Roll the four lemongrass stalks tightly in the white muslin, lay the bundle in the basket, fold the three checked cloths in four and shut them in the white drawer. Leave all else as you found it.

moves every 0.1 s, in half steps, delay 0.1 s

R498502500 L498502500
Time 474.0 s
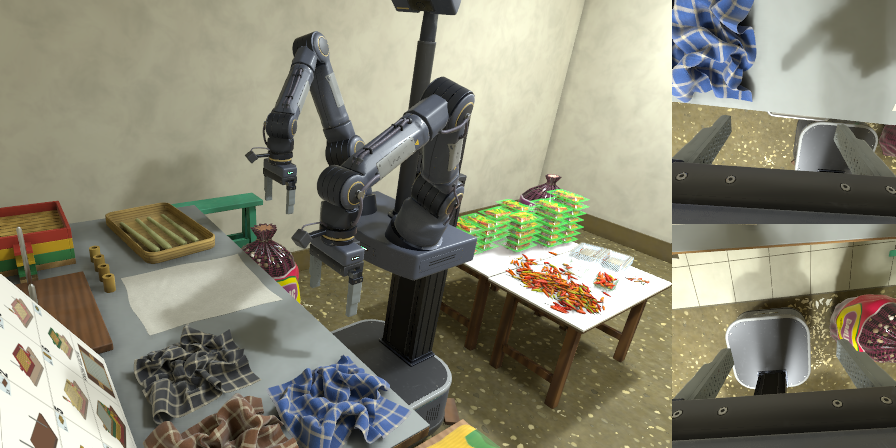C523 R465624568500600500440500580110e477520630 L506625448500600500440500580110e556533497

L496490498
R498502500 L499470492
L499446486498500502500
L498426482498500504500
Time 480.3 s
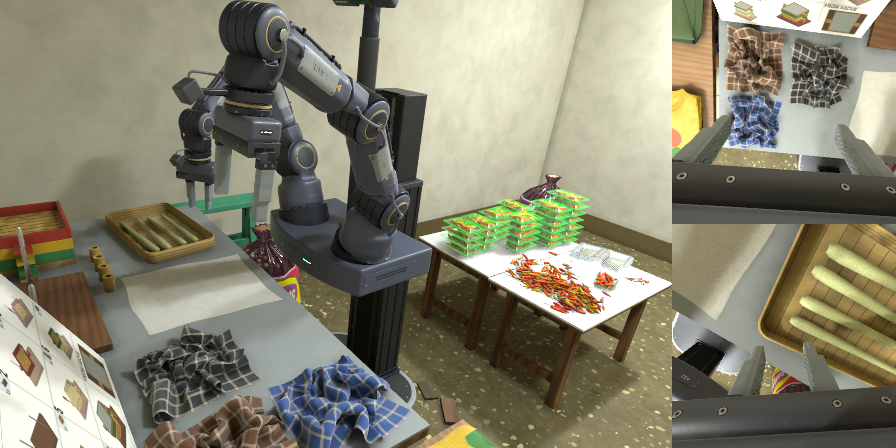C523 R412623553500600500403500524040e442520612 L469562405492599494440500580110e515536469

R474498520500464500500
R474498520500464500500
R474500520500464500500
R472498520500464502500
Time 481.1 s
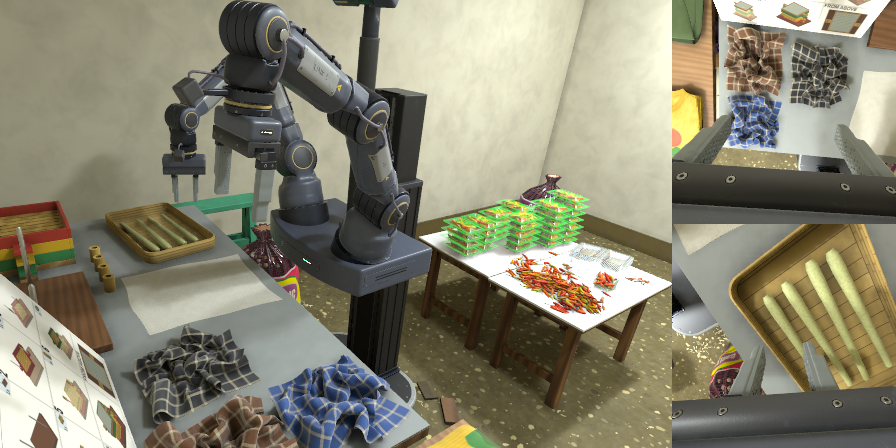C523 R400622562500600500404500472040e441521616 L469562405492599494440500580110e515536469

R474500520500464502500
R474498520500466502500
R474498520500466500500
R476498518500468500500
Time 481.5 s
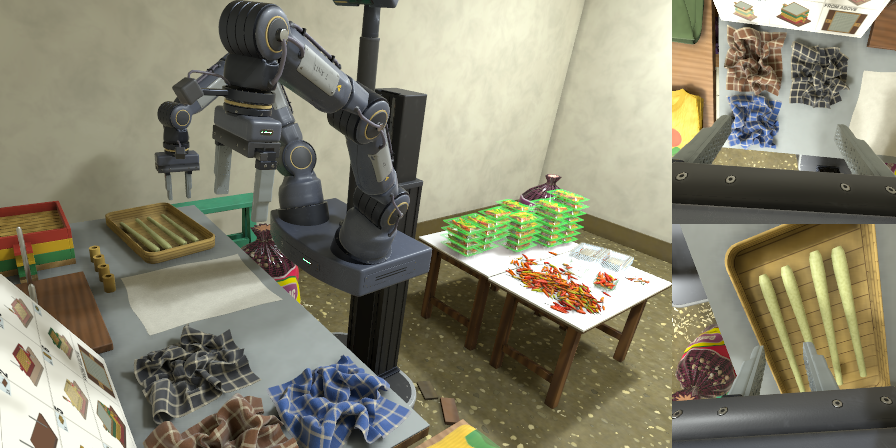C523 R393622566500600500414500449040e440522618 L469562405492599494440500580110e515536469

R483500512502476500500
R491500509502484502500
R498500504500492500500
hold
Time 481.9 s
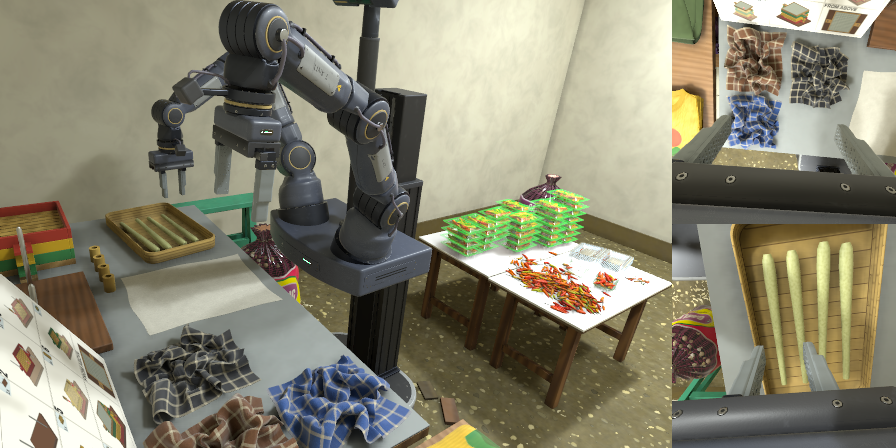C523 R389622569500600500425500434040e439523618 L469562405492599494440500580110e515536469

hold
hold
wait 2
R506500501
hold
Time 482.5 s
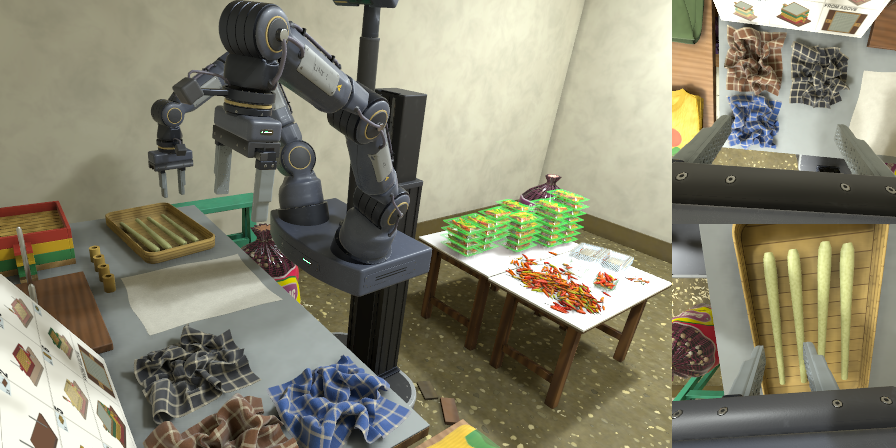C523 R389622569500600500426500433040e439523618 L469562405492599494440500580110e515536469

R506500499
hold
hold
R500516500500500502524
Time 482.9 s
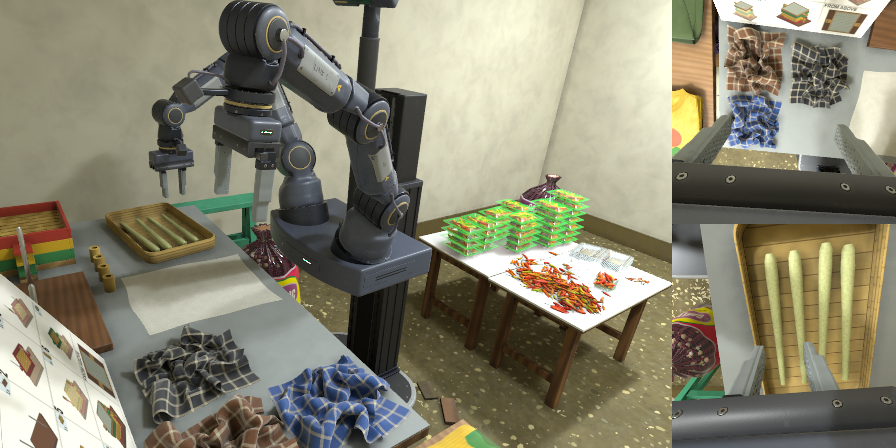C523 R389622569500600500426500433040e439523618 L469562405492599494440500580110e515536469

R498532502
R496550504 L506506503
R494560503500498500500
R494566501
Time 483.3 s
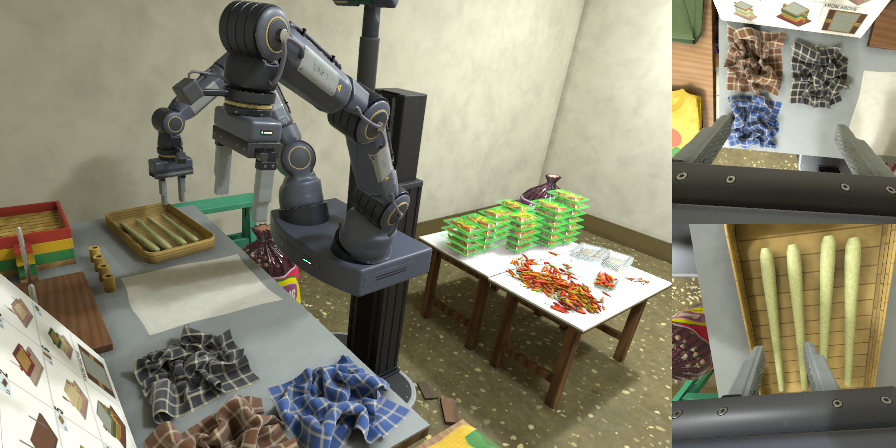C523 R388629569500600500426500433048e436524617 L469562405492599494440500580110e515536469

R494562503
R496548502
R498530502
R500514500
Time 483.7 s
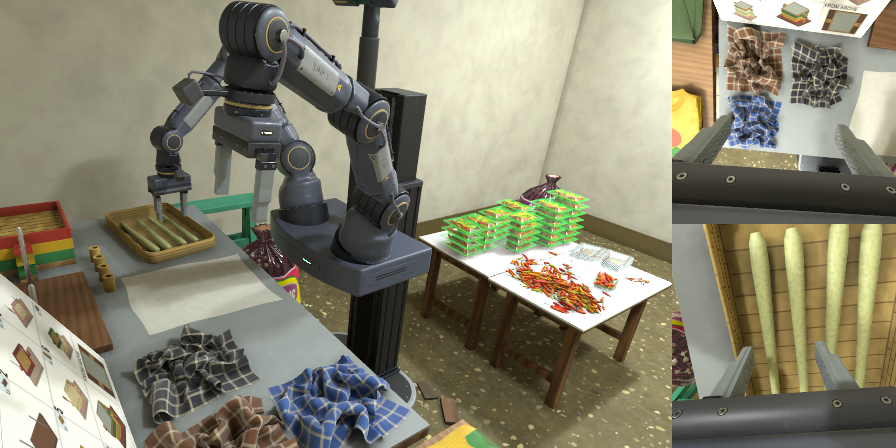C523 R386641570500600500426500432064e428528614 L469562405492599494440500580110e515536469

R502504500
L506504503
hold
R504504500
R502518498
R502532498
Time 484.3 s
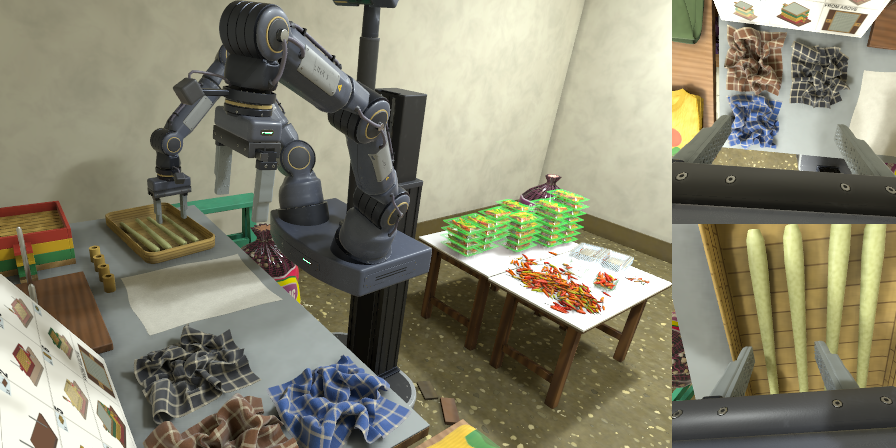C523 R386642570500600500426500432064e427529613 L469562405492599494440500580110e515536469

R502540500
R504538500
R504524500
hold
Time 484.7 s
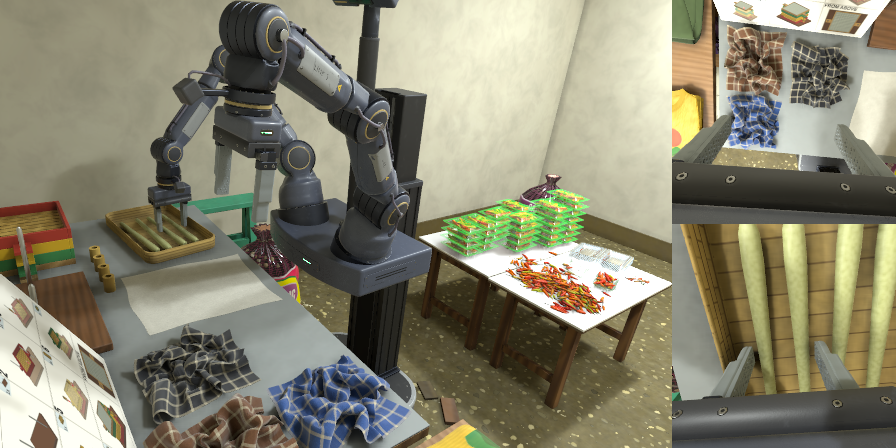C523 R386649570500600500426500432064e423532611 L469562405492599494440500580110e515536469

hold
R502500498
R502500498500500500497
hold
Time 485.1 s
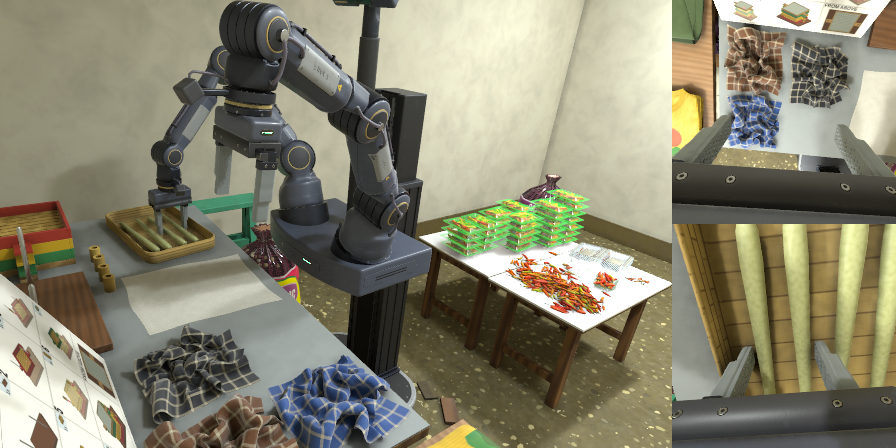C523 R386650570500600500426500432064e422532611 L469562405492599494440500580110e515536469

hold
R504500500500500500497
hold
R502500500500500500497
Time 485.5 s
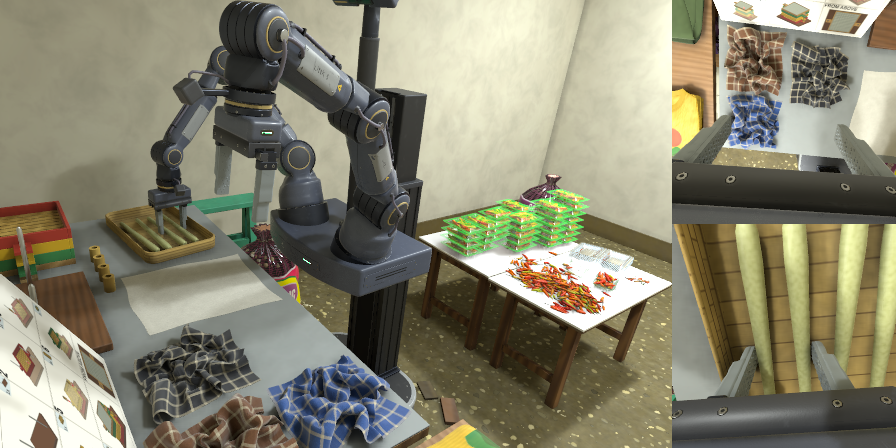C523 R386650570500600500426500432058e422532611 L469562405492599494440500580110e515536469

hold
R502502500500500502497
hold
R504500500500500500497
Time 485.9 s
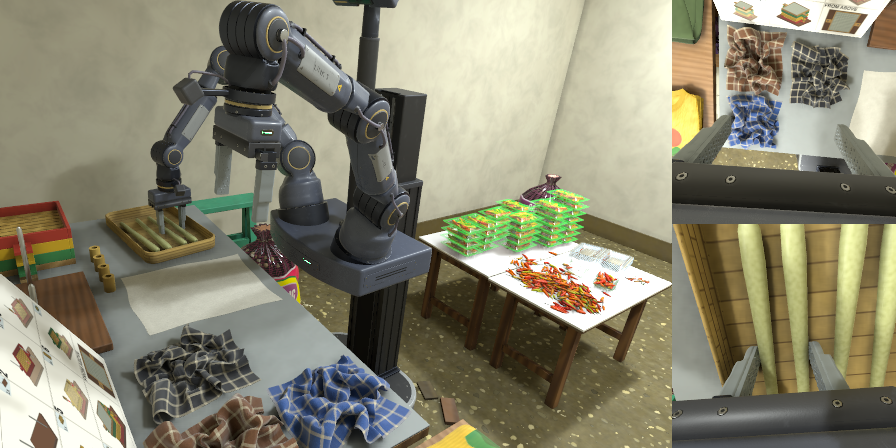C523 R386650570500600500427499432052e422532611 L469562405492599494440500580110e515536469

hold
R504500500500500500497
hold
R502500498500500500497
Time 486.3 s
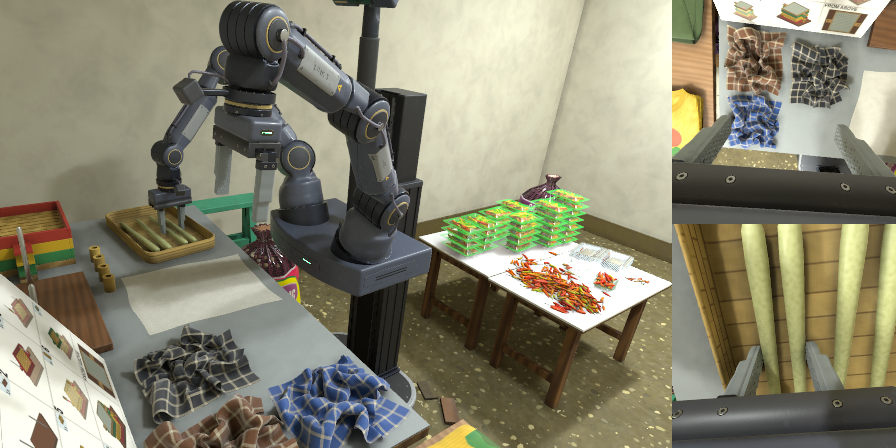C523 R386650570500600500427500432046e422532611 L469562405492599494440500580110e515536469

R502500498
R502502500500500500497
R504502500
R504500500502500500497
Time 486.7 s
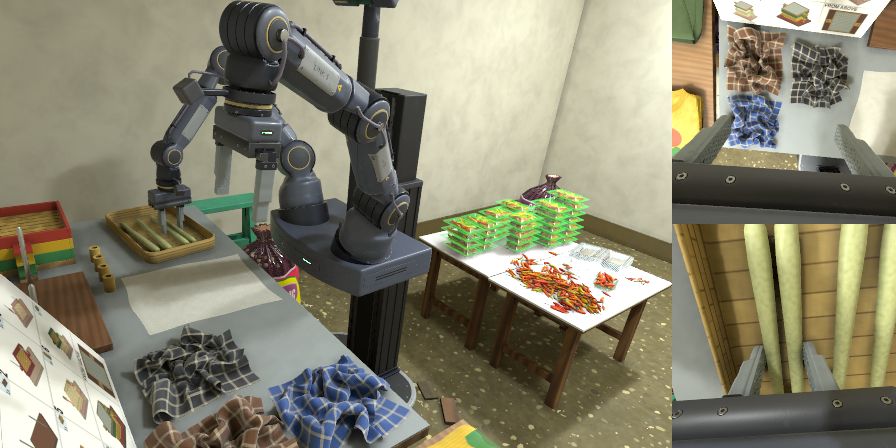C523 R386650570500600500426500432040e422532611 L469562405492599494440500580110e515536469

hold
R502500500500500502497
hold
R502500500500500500497
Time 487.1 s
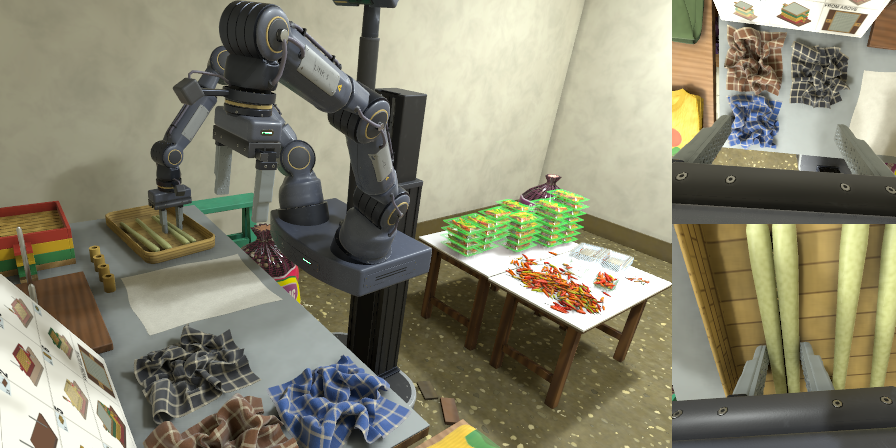C523 R386650570500600500427500432034e422532611 L469562405492599494440500580110e515536469

hold
R504500498500500500497
hold
R504500498500500500497
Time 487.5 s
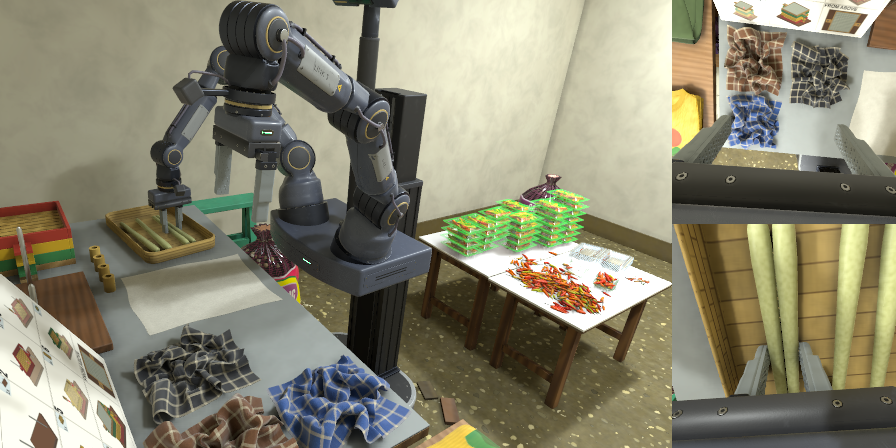C523 R386650570500600500427500432031e422532611 L469562405492599494440500580110e515536469

R502500500
R502500500500500500497
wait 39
R504498500
R504480500
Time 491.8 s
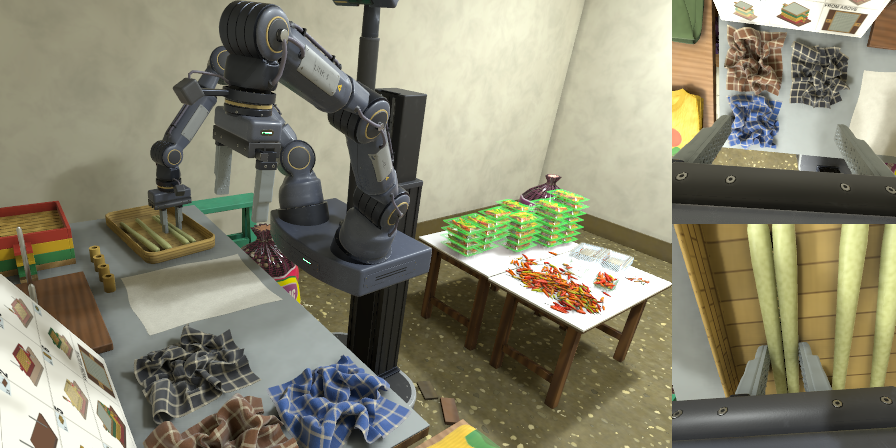C523 R386650570500600500427500432031e422532611 L469562405492599494440500580110e515536469

R504458498
R507438493
R511430485
R523444470500502502500
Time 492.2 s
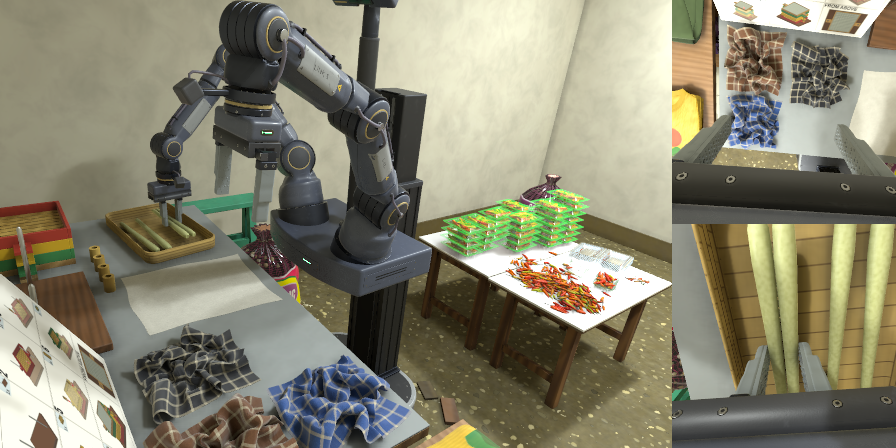C523 R387643569500600500426500432031e427529613 L469562405492599494440500580110e515536469

R534466453
R544486436500504500500
R549496426
R553500423500504500500
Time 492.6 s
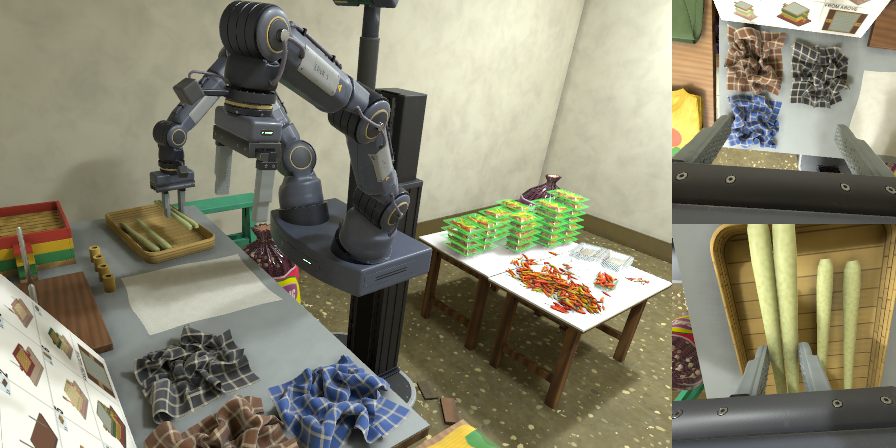C523 R392634560499600500425499434031e431526611 L469562405492599494440500580110e515536469

R553500423500506500500
R553500423
R554500421500504500500
R553500423500504500500
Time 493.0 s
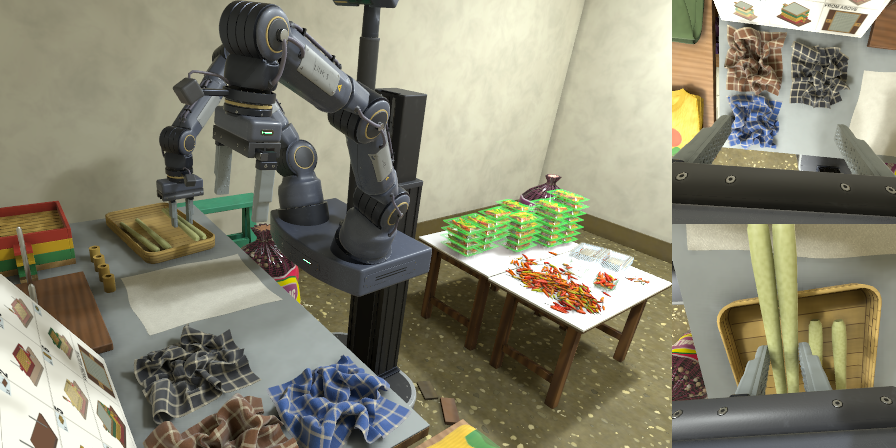C523 R403634544500600500423500436031e429527602 L469562405492599494440500580110e515536469

R553502423500504500500
R553502425500504500500
R553500423500506500500
R554500421
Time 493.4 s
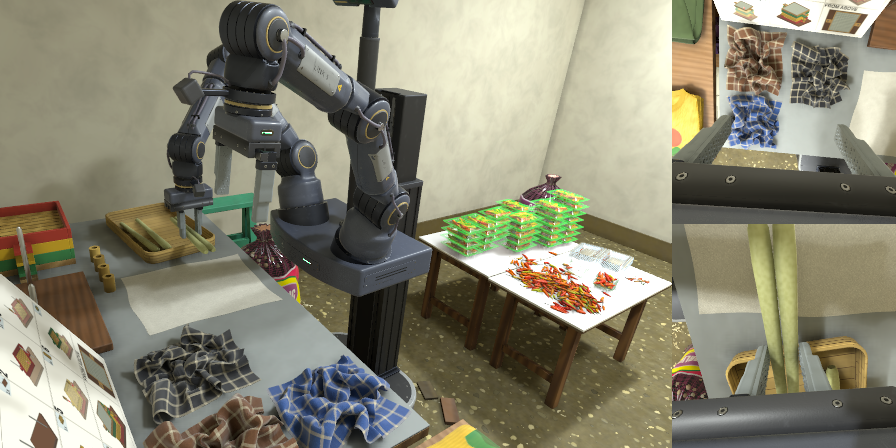C523 R413634528500600501421500438031e429529590 L469562405492599494440500580110e515536469

R551500424498504500500
R553502423498504500500
R553502425500504500500
R549508430500504500500
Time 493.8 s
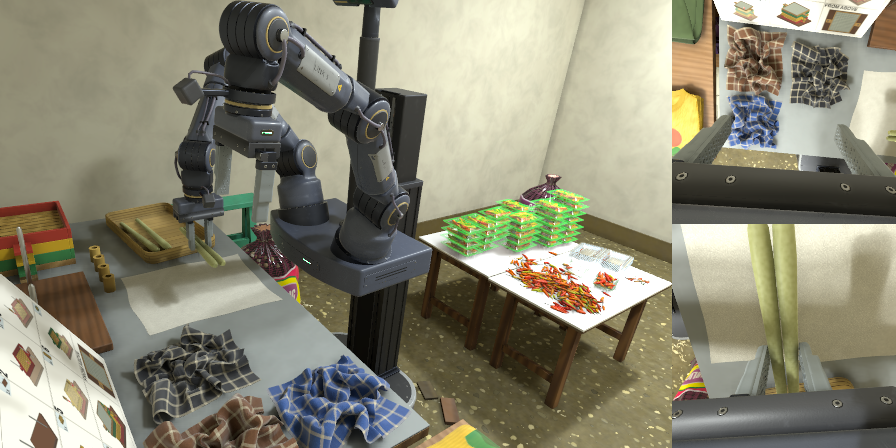C523 R424634512500600500419500441031e430531577 L469562405492599494440500580110e515536469

R542516442500504500500
R528538460
R518556476498502500500
R509556489
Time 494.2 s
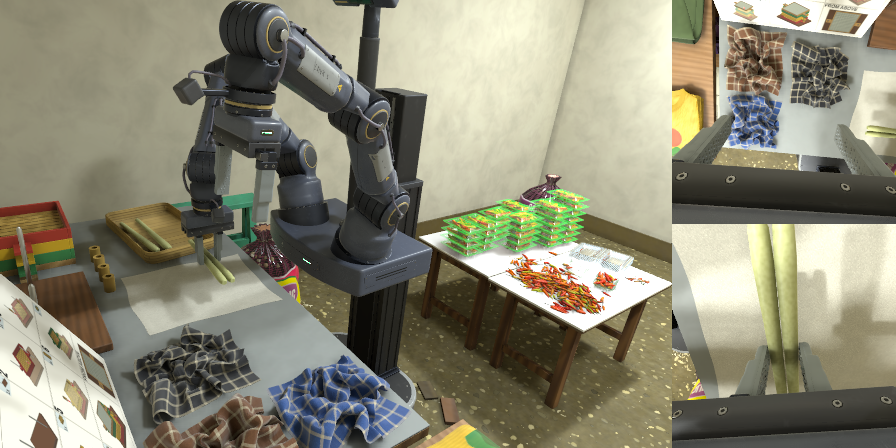C523 R432638499500600501418500443031e433536565 L469562405492599494440500580110e515536469

R504540496
R502520500
hold
R504502500
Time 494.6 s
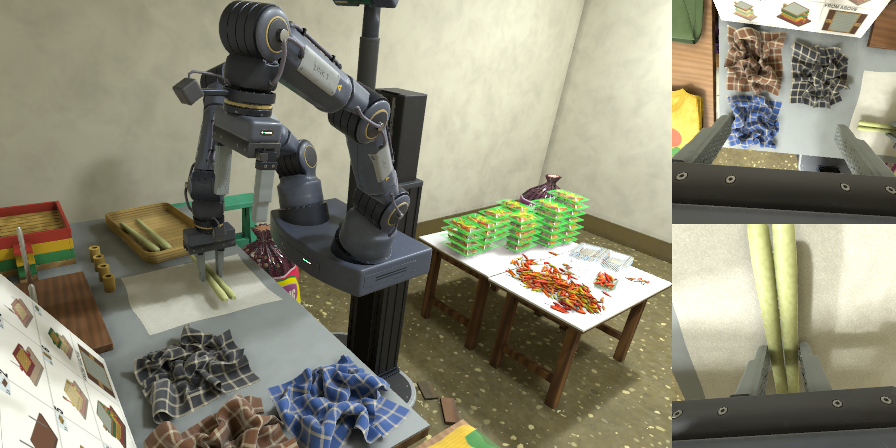C523 R433647498500600500417500444031e432539560 L469562405492599494440500580110e515536469

hold
hold
hold
hold
hold
hold
R502500500
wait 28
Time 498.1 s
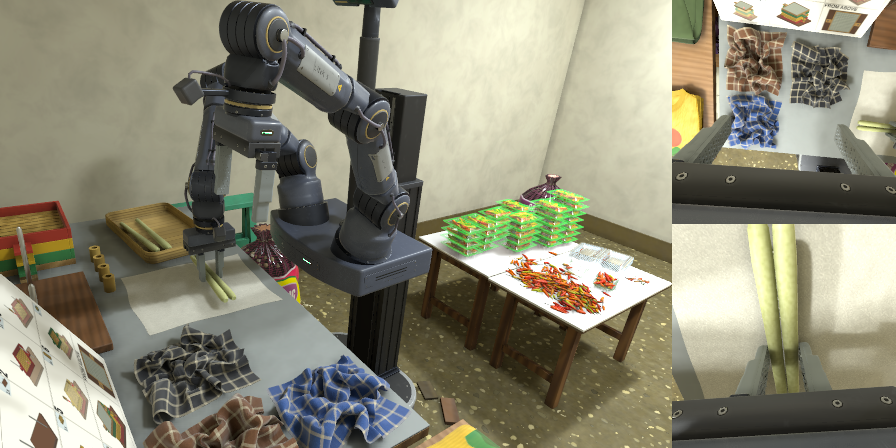C523 R433647498500600500417500444031e432539560 L469562405492599494440500580110e515536469

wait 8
R504510500
R504518500
R502522500
R502520500
